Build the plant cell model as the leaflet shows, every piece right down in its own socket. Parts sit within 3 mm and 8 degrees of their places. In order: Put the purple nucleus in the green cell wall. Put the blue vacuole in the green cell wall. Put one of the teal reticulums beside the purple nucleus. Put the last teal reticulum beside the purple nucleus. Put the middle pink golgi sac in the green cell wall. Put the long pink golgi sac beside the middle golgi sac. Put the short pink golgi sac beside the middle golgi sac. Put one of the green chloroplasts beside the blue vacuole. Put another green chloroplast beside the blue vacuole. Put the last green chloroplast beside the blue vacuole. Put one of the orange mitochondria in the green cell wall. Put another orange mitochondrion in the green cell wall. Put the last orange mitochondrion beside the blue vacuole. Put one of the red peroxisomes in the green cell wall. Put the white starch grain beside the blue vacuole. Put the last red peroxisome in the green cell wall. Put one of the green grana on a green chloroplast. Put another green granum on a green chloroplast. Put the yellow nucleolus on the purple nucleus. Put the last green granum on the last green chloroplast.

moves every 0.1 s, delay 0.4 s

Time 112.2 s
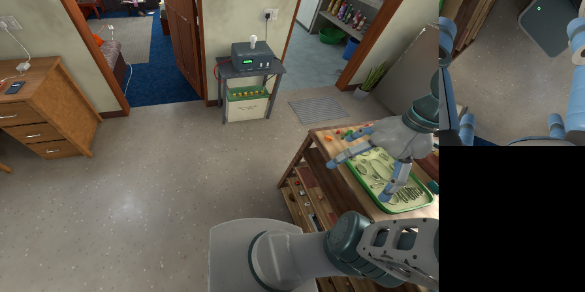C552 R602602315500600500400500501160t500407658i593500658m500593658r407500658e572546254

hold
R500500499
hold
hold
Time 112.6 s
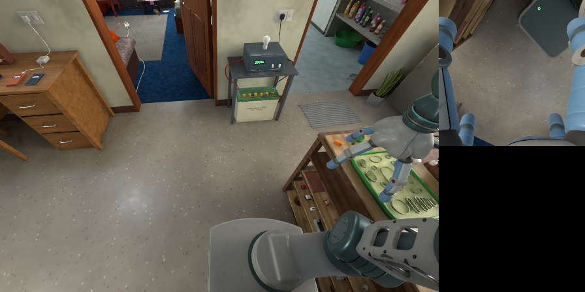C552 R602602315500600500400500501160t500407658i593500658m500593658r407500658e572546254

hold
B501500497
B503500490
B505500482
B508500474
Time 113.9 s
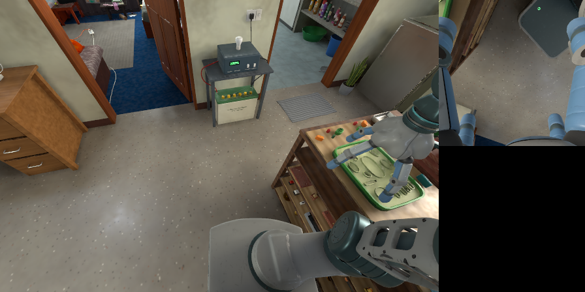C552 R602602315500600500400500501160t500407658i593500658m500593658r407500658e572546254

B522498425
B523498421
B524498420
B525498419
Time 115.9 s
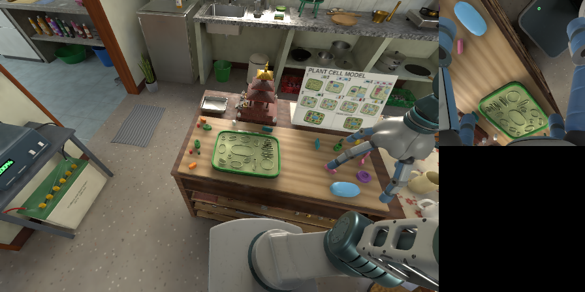C552 R602603315500600500400500501160t500407658i593500658m500593658r407500658e572546254

B505499481
B503499488
R499500500
hold
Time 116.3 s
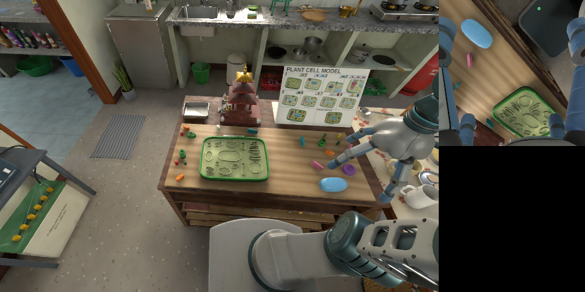C552 R602603315500600500400500501160t500407658i593500658m500593658r407500658e572546254

hold
hold
hold
B500500500
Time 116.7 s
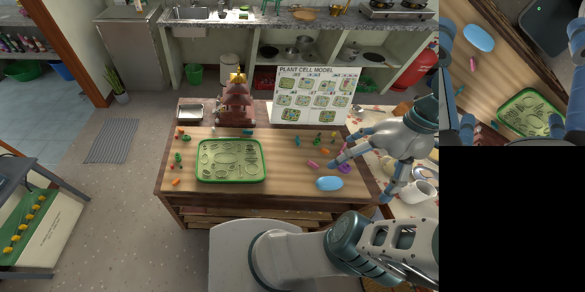C552 R602603315500600500400500501160t500407658i593500658m500593658r407500658e572546254

Ri505500498r495500498
Ri515500493r485500493
Ri525500485r475500485
Ri521500487
Ri514500490r486500490
Ri511500491r489500491
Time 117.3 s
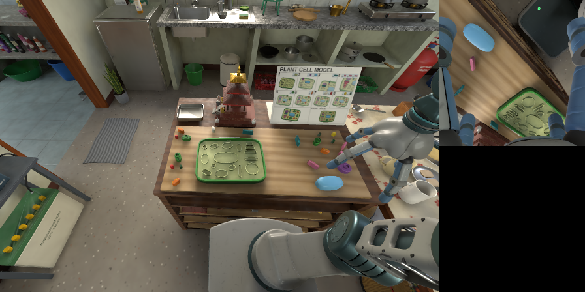C552 R602603315500600500400500501160t500407658i594500657m500593658r406500657e572546254

Ri507500494r493500494
hold
R501500501500501500500t500506500m500494500
R508502506500507500500t500512500m500488500
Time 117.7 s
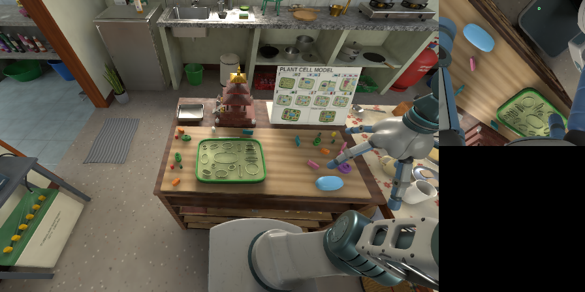C552 R602603315500600500400500501160t500407658i617500644m500593658r383500644e572546254

R514504512500513500500t500512500e478504526
R516506516500515500500t500511499m500489499e468506536
R515504516500514499500t500511500m500489500e463506542
R513502512500514499500t500511500m500489500e471503538
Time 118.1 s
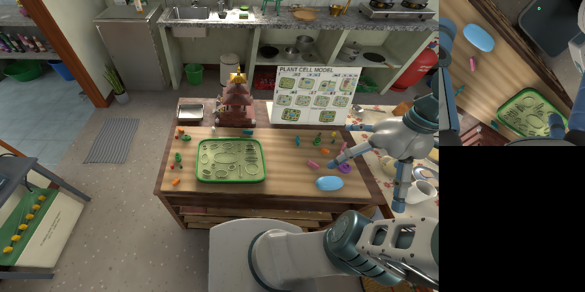C552 R602603315500600500400500502160t500408658i624500638m500592658r376500638e572546255

R511500510500514499500t500512500m500488500e487499527
R514500511500516499500t500511500m500489500e502495520
R526509521500524499500t500511500m500489500e516492526
R536519533500533499500t500512500m500489500
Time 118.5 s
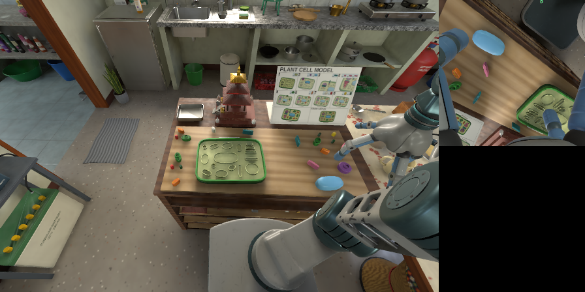C552 R609606321499600500402499521135t500424657i624500638m500578658r376500638e562548268

R540527537500537499500t500512500m500489500
R540530535500536499500t500505500m500488500
R537534533500534499500t500505500m500495500
R535539531500532499500m500495500
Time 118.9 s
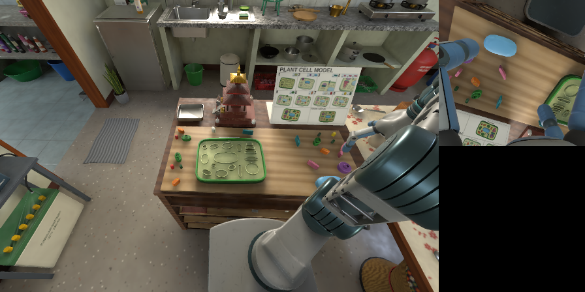C552 R617608327499600500411499546108t500438658i624500638m500565658r376500638e563546280

R531545527501529498500t500504499m500496499
R526549523501525498500t500508499i498500502m500487498r504500504
R520552518501519499500t500503499i500500499m500496499r500500501
R515554514501513499500t500499500m500501500
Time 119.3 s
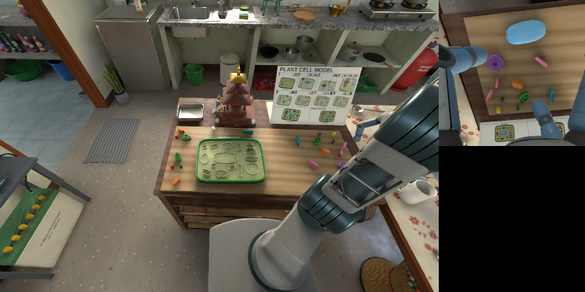C552 R633620341499600499446500584086t500448658i624500638m500553658r376500638e578545298

R509551508501508499500t500496501m500505501r498500498
R504544503
R501533501501501499500
R499523500
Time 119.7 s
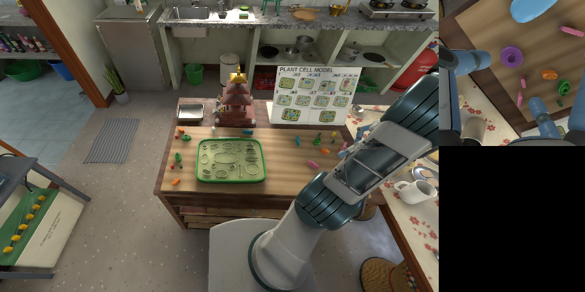C552 R645640351499600499480501598071t500455657i623500639m500545657r378500640e591550310

R499512500
hold
R500500500
hold
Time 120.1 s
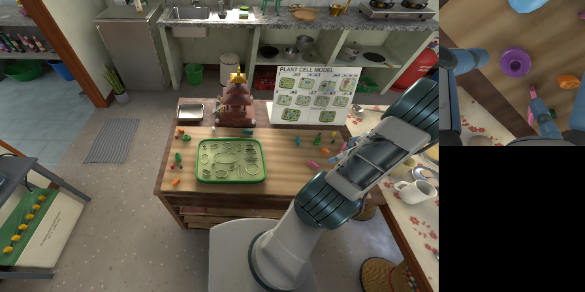C552 R647659353499600500488500599080t500451658i624500638m500549657r376500638e599555316

R499500500
R497500501500499500500
R495500503
R496500503500499500500
hold
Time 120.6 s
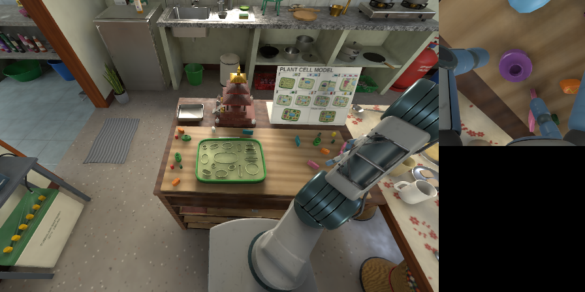C552 R647662353500600500488500599080t500450658i624500638m500549658r376500638e600556317

hold
R500500499500507500500
R500500500500516500500
R500500500500527500500
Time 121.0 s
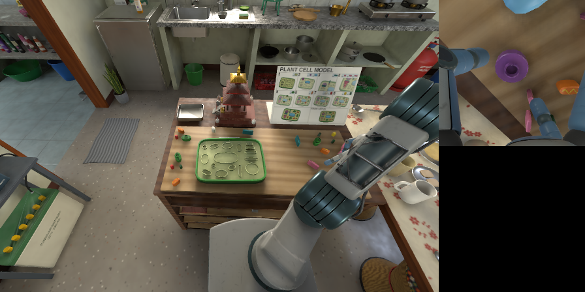C552 R646662354500600500487500599080t500450658i624500638m500549658r376500638e599556317

R500500500500535500500
R500500500500537500500
R500500500500534500500
R500500500500526500500
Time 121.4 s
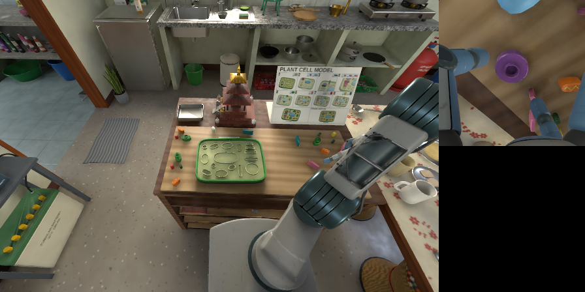C552 R646662354500600500497500600080t500450658i624500638m500549658r376500638e599556318

R500500500500517500500
R500500500500508500500
hold
R500499500500500500500
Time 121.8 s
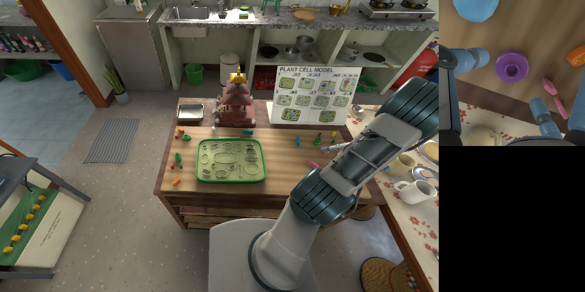C552 R646662354500600500547500588080t500450658i624500638m500549658r376500638e597556319

hold
R500501500t500505500m500495500
R500510500
R499519500t500505500m500495500
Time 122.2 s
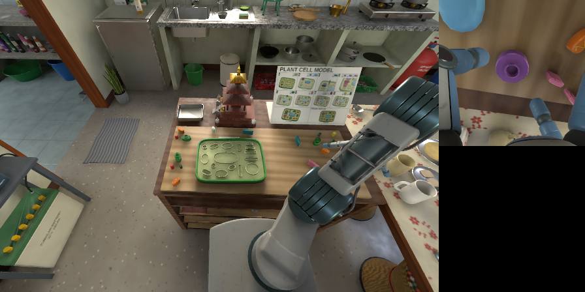C552 R646662354500600500560500580080t500450658i624500638m500549658r376500638e597556319

R499523501t500506500m500495500
R500522500t500506500m500495500
R500516500t500506500m500495500
R500509500t500506500m500495500
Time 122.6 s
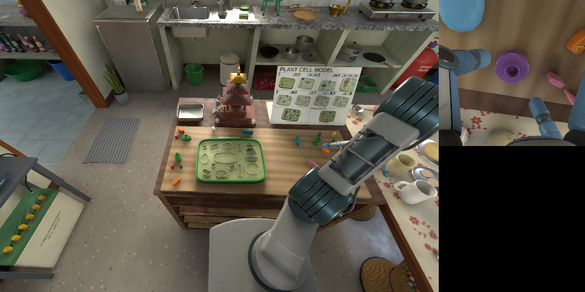C552 R646663354500600500560500580074t500454658i624500638m500547658r376500638e598557320

R500504500t500506500m500495500
Rt500506500m500495500
Rt500506500m500495500
Rt500501500m500495500
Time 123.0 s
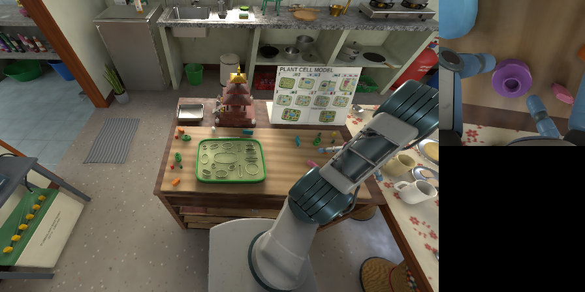C552 R646672354500600500560500580061t500461658i624500638m500541658r376500638e601560322

Rt500503499m500496499
Rt500503498i497500503m500495498r503500503
Rt500506498i495500504m500494498r505500504
Ri495500505r505500505
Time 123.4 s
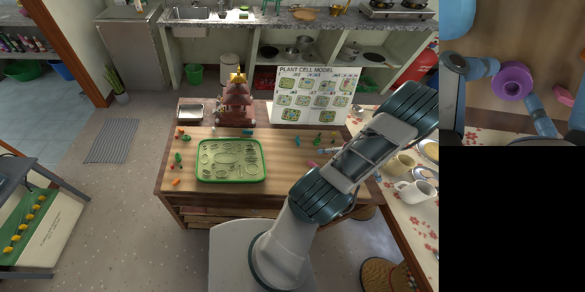C552 R646673354500600500560500580050t500467658i624500638m500536658r376500638e601561323

R499498500t500504499i496500504r504500504
R499489500i494500504r506500504
R497478500i497500502r503500502
R482473499
R463474499i496500503r504500503
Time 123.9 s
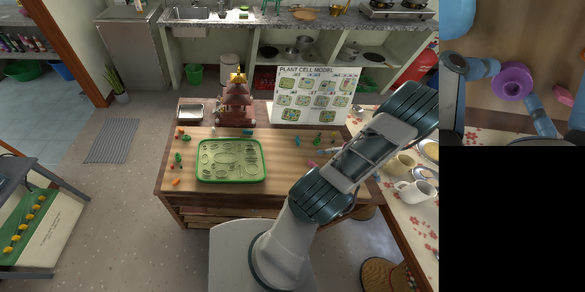C552 R646673354500600500560500580049t500468657i620500642m500536658r380500642e601561323

R446483499
R438493498500499500500
R435499497
R435500497499499501500
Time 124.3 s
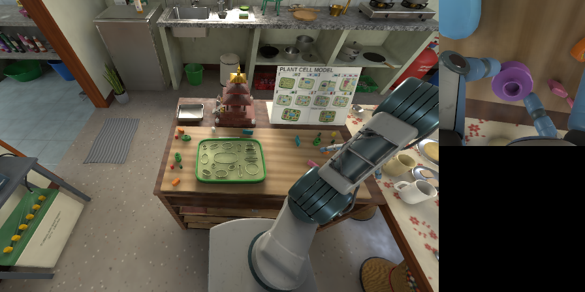C552 R643666354500600500560500580049t500468657i616500645m500536658r384500645e596556320

R435500498
R435500498
R434500498500499501500
R435500497
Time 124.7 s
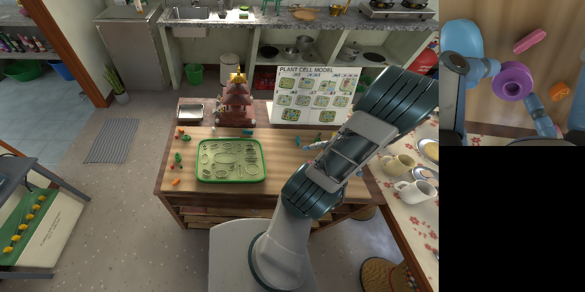C552 R618662354501600501560499580049t500468657i612500648m500536658r388500648e578548317

R441500498e460498490
R447500498e454499497
R447500498e449500499
R441500498499499500500e448500496
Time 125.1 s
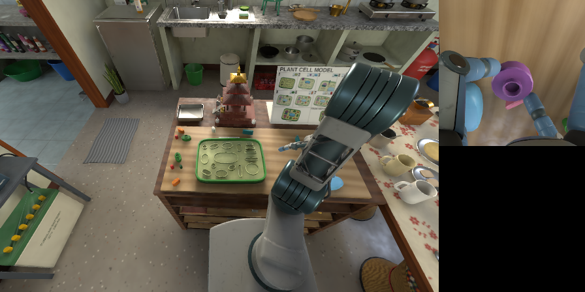C552 R590662353501600500559499581049t500468657i612500648m500536658r388500648e560545312

R440499498e453500491
R444499498500499500500e461500490
R456503498e472500494
R473509499e485502503
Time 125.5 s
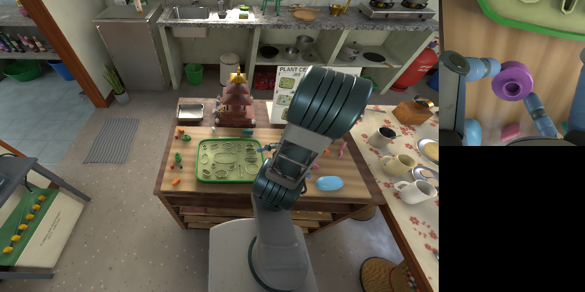C552 R566662353500600500559500581049t500468657i612500648m500536658r388500648e540544310

R488510500e494502508
R496506500e498501505
hold
R500500500500499500500
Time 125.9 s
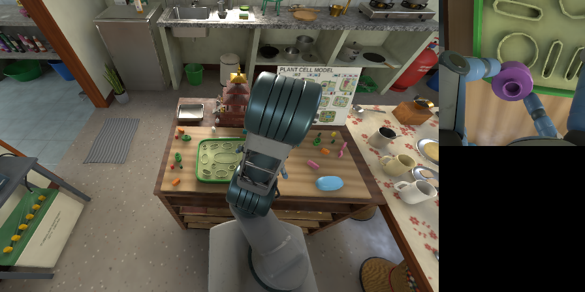C552 R544662352500600500558500581049t500468657i612500648m500536658r388500648e524544307

hold
hold
R496500502
R492501504
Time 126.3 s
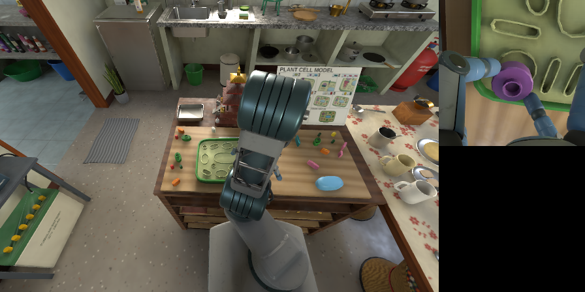C552 R540665352500600500558500582049t500468657i612500648m500536658r388500648e522545309

R494502503
R498503501e497502503
R500504500e497503504
R500505500e498503504
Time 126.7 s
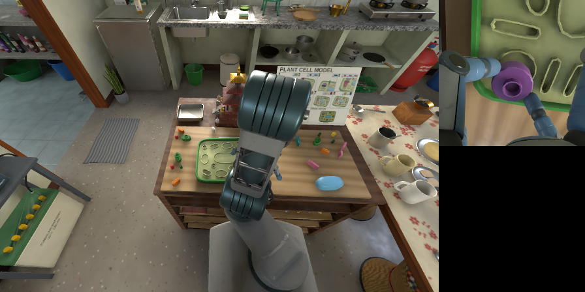C552 R540665353500600500557500582049t500468657i612500648m500536658r388500648e522545309

R500505500e499502504
R500505500e500502504
R500505500e500502504
R500505500e500502504
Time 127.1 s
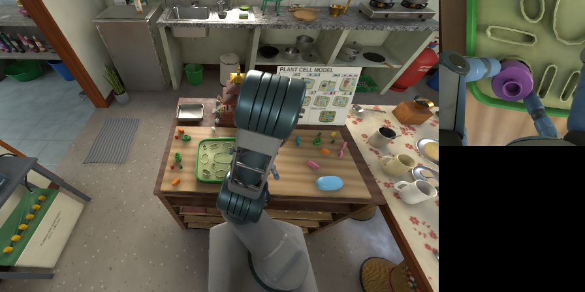C552 R538666353500600500557500582049t500468657i612500648m500536658r388500648e521546311

Re500502503
hold
hold
R501490500
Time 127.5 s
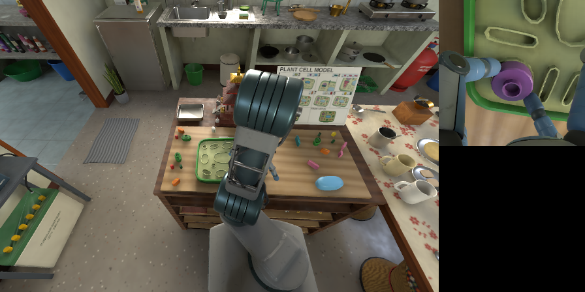C552 R538668353500600500557500582049t500468657i612500648m500536658r388500648e521547312

R506480501500503500500e492497484
R525478501500511500500
R545484501500520500500
R561493503500526500500
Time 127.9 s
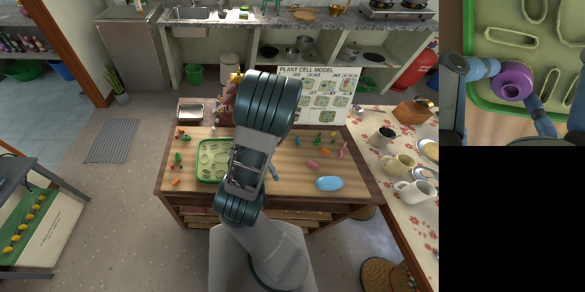C552 R538669353500600500557500582049t500468657i612500648m500536658r388500648e520547313

R564500502500527500500
R554512501500523500500
R542523501500518500500
R523526501500510500500
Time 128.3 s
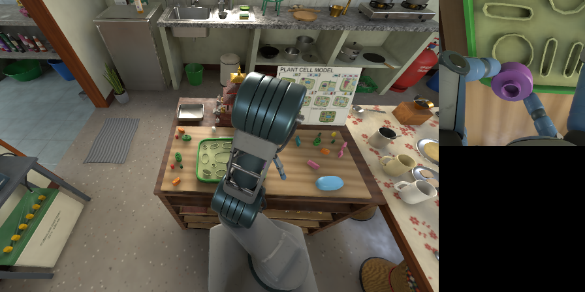C552 R548661354500600500569500572049t500468657i612500648m500536658r388500648e522546309

R507522501
R499515500
R499509500
R500504500
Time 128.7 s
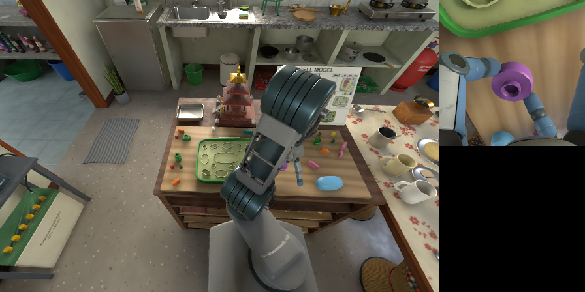C552 R571666354499600500589501545049t500468657i612500648m500536658r388500648e536549318

R499502500
R499502501
R499503502
R499503501
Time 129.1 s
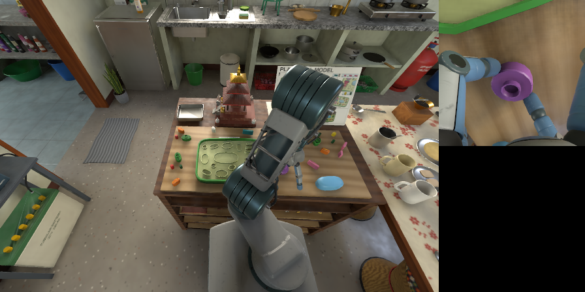C552 R573673354500600500591500542049t500468657i612500648m500536658r388500648e542551322

hold
hold
R500500500
hold
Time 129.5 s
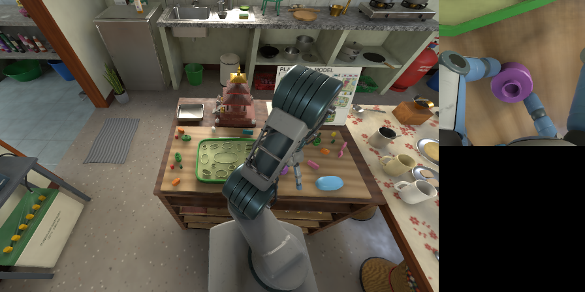C552 R573674354500600500591500543049t500468657i612500648m500536658r388500648e542552323

hold
hold
R500500500
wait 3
Rt500502500m500495499
Rt500501500m500499500
Rt500499500m500501500
Rt500497500m500504500
Rt500493500i501500499m500505500r499500499
Rt500490500i506500495m500508500r494500495
Rt500493500i509500493m500504500r491500493
Ri509500493r491500493
Ri507500495r493500495
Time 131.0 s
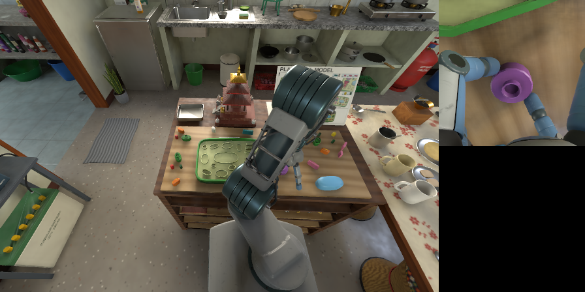C552 R573674354500600500590500543052t500466658i612500648m500538658r388500648e542552323

Ri505500496r495500496
hold
hold
R500489500t500494500m500506500
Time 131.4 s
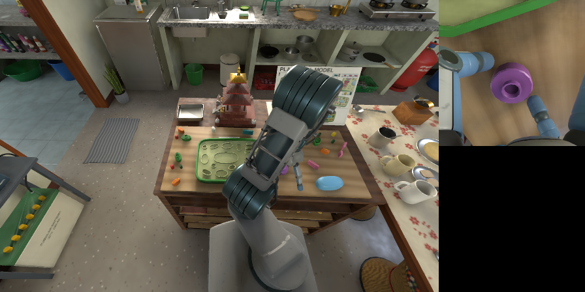C552 R573674354500600500590500543067t500458658i619500642m500543658r381500642e542552323

R500478500t500493500
R500475499
R501479499500501500500
R501487500
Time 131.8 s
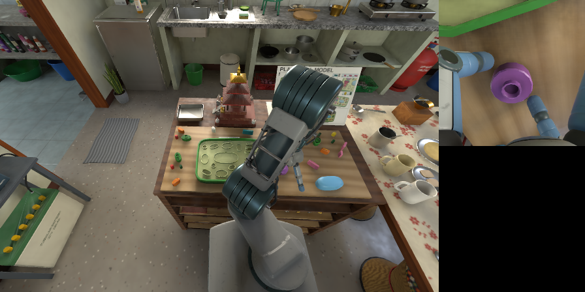C552 R573674354500600500590500543067t500457658i624500638m500543658r376500638e542552323

hold
hold
hold
R501507500500499500500t500506500m500494500
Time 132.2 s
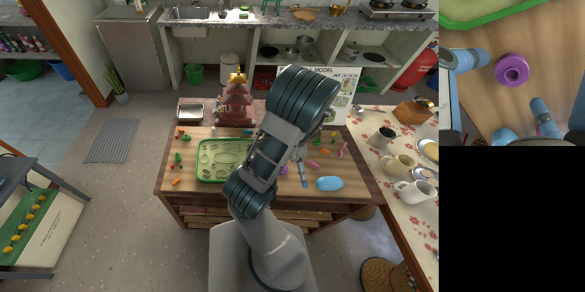C552 R573664354500600501591500542079t500451658i624500638m500549658r376500638e537548318

R501515500
R500521500500499500500
R500521500t500503499m500495499
R500516500t500501500m500498500
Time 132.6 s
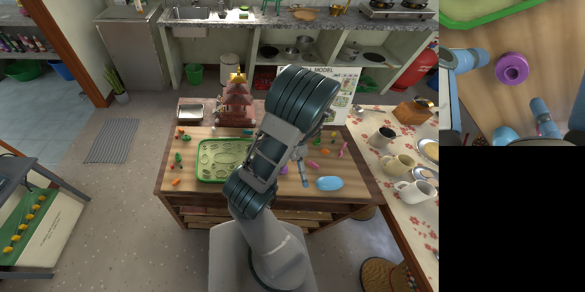C552 R573664354500600500591500542079t500451658i624500638m500549658r376500638e537548317

R500509500t500501500
R500504500
hold
R500500500
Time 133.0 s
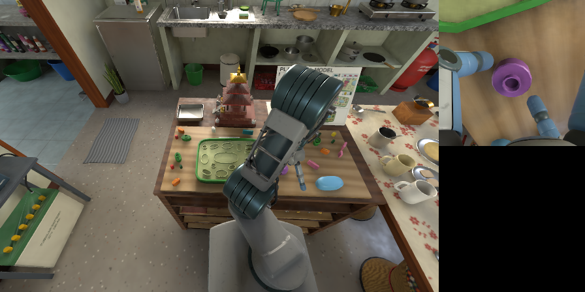C552 R573672354500600500590500543066t500457657i624500638m500543658r376500638e541550321

hold
Rt500505500m500494500
hold
Rt500505500m500494500
Rt500505500m500494500
Rt500505500m500494500
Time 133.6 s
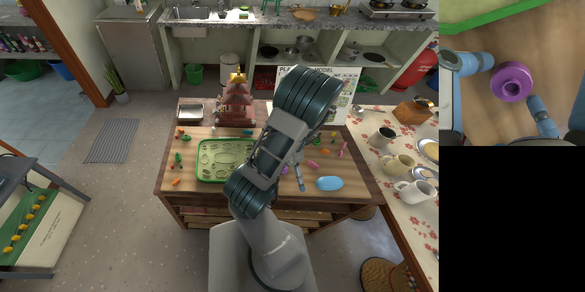C552 R573674354500600500590500543066t500458658i624500638m500542658r376500638e542551323

Rt500505500m500494500
Rt500502500m500497499
Rt500503498i498500502m500494497r502500502
Ri496500504r504500504
